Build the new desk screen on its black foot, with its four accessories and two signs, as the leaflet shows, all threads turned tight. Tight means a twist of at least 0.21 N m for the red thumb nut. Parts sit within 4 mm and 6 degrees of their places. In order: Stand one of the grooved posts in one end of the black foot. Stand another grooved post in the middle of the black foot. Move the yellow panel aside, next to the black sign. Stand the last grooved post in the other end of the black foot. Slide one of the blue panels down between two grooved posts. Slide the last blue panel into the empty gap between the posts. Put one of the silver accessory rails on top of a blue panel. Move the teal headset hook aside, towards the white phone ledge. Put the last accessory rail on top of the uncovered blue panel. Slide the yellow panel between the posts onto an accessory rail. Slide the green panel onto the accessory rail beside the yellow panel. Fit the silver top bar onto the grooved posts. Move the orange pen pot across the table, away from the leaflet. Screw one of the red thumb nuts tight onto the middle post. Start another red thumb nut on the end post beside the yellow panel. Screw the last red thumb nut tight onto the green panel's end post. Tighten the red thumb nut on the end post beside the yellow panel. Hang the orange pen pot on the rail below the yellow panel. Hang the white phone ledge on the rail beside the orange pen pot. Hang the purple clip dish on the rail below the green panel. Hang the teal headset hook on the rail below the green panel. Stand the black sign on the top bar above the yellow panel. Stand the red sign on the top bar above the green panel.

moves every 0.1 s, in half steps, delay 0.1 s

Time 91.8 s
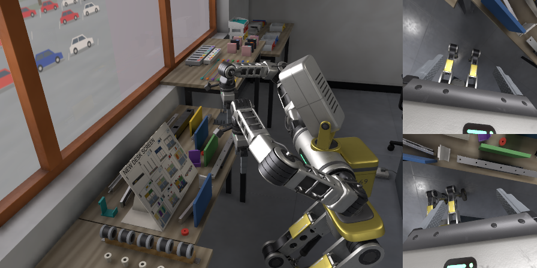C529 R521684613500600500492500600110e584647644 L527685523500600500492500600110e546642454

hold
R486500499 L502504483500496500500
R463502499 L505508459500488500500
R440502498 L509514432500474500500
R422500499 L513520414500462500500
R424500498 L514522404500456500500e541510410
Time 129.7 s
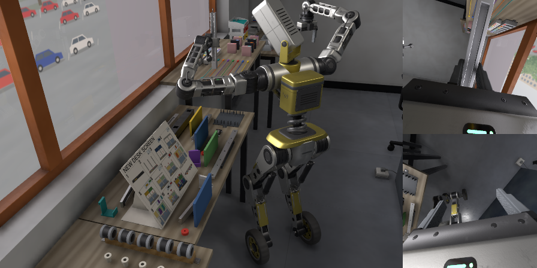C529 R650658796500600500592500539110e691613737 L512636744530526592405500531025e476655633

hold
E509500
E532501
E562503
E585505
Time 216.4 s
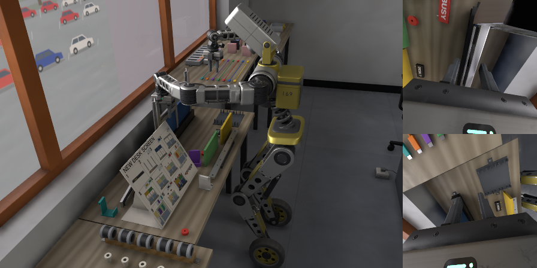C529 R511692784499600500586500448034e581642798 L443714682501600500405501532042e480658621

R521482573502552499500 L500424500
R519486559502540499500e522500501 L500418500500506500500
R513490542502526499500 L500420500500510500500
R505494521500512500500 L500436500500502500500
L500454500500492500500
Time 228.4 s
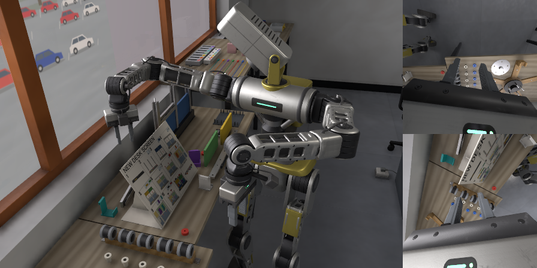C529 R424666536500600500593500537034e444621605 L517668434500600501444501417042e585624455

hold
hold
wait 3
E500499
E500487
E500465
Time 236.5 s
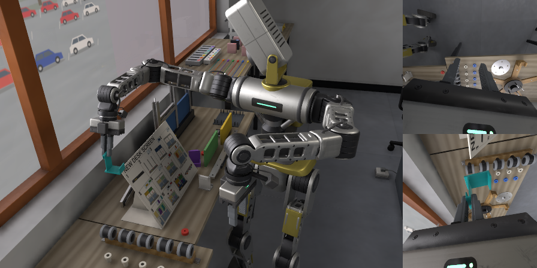C529 R411673524489594469597504477009e444624607 L517668434500600501444501417042e585624455

R597550503500470500500
R591562508502470499500
R586568512499470498500
R582572516499476498500
R576574519499480498500
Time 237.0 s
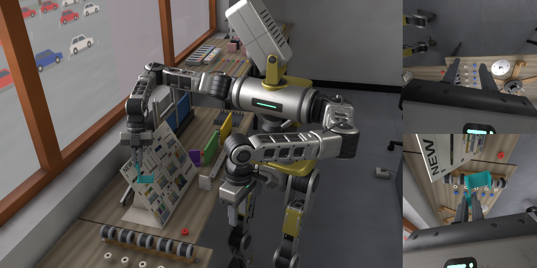C529 R436688525497594467600504504009e445631615 L517668434500600501444501417042e585624455

R572578519500484496500
R570580519500488496500
R567582523500488496500
R563584524498490496500
R560586526499492498500e498522496 Le500498500
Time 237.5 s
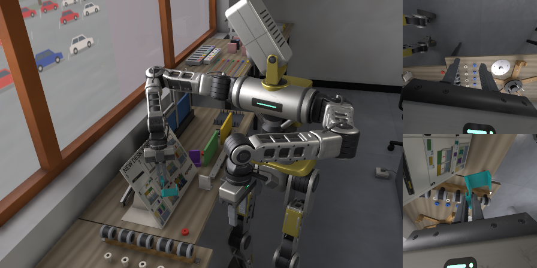C529 R455710531505594467598501518009e446636618 L517668434500600501444501417042e585624455

R557586525501494497500e497522488
R555588526501496497500e494524481
R553586525499496498500e492526477
R541570523
R528550518
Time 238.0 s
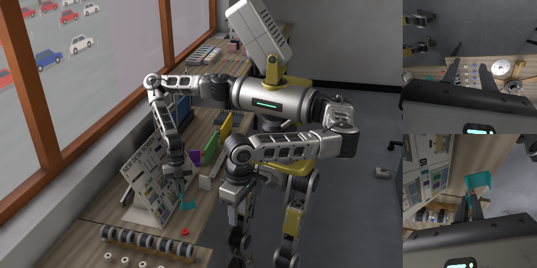C529 R470734538508594467597500522009e445643614 L517668434500600501444501417042e585623455

R515526509
hold
hold
hold
R498516501
R499530503502500499500e499516492
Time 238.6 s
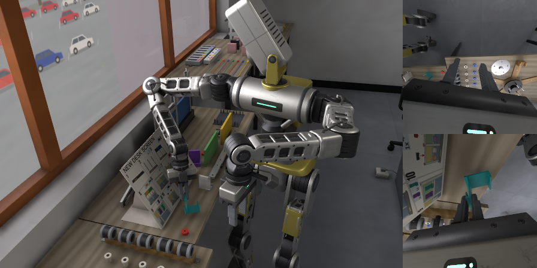C529 R473739539508594467597500522009e444645611 L517668434500600501444501417042e585623455

R499530503
R501522502
R500516500
R500512500
R500508500
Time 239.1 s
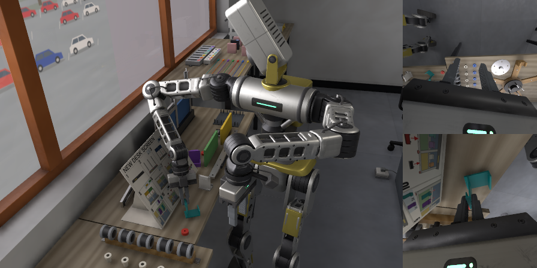C529 R473745540508594467597499522009e444649609 L517668434500600501444501417042e585623455

R500502500
hold
hold
R500500500500498500523
hold
R500500500500500500500
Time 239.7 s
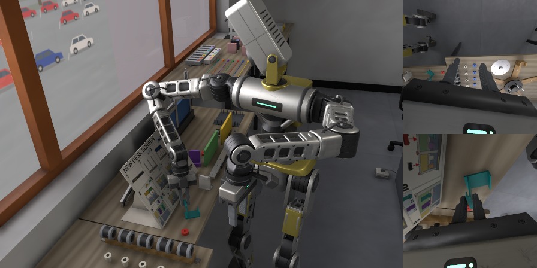C529 R473746540508594467597499523029e444649608 L517668434500600501444501417042e585623455

hold
R500486504
R498460510
R494434520
R490414531500502500500
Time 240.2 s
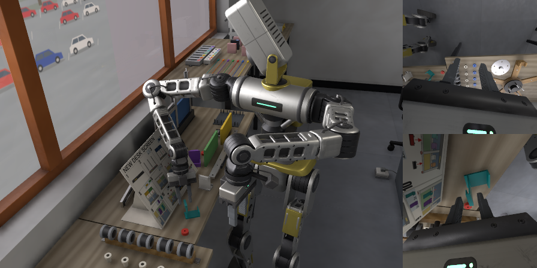C529 R473742541508594467597499523032e445647611 L517668434500600501444501417042e585623455

R484406538502506499500
R476408544502512495500
R467410545503516492512
R460412542506516493500e563490573
R452414539511516491500e547502551
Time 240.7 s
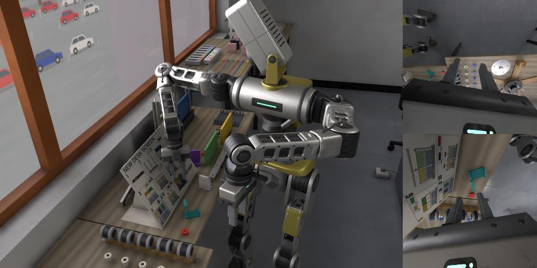C529 R467718551508594468599496515037e457638635 L517668434500600501444501417042e585623455

R444416538514516487500
R438420538516516486500
R434424538517516488500
R428428536519516489500
R423436534519516489500
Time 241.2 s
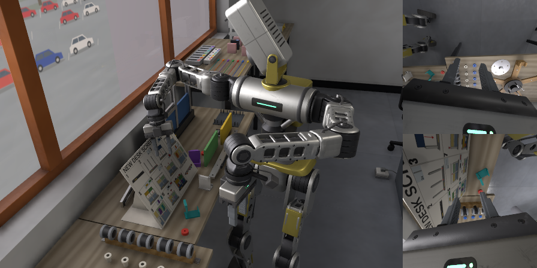C529 R452695562514597478599486499044e465638643 L517668434500600501444501417042e585623455

R415446535519516489500
R409460536522514490500
R405484538520510491500
R405510538515504495500
R413540536510500498500
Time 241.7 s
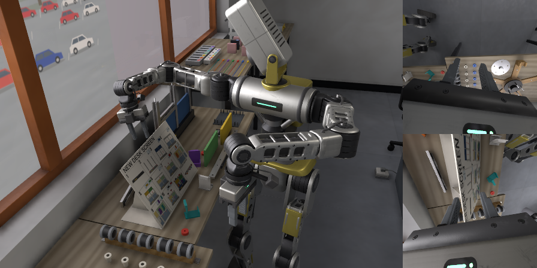C529 R429683572522597493596477483044e457637635 L517668434500600501444501417042e585623455

R427568532
R442588528501500502500
R456598524
R468604523500500504500
R478606519
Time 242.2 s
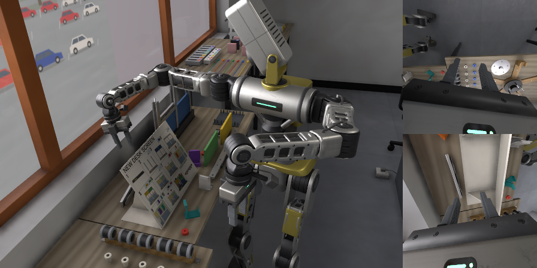C529 R411701580523597497595476482044e452638628 L517668434500600501444501417042e585623455

R484606518
R490608517
R494608516
R498606514
R499592513e486524464
